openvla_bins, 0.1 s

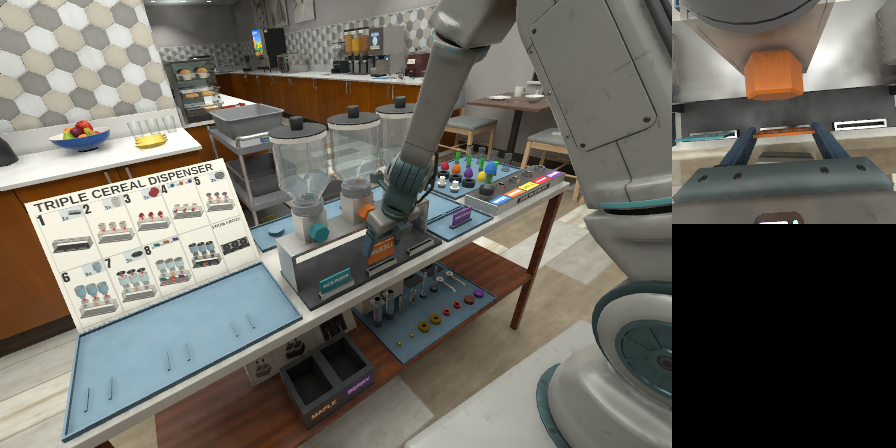R 111 53 731, -13 67 73, 84 -32 44, 79. Base. Camera 502, -7 -86 -50

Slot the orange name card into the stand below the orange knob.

128 132 130 127 131 127 164 128 128 128
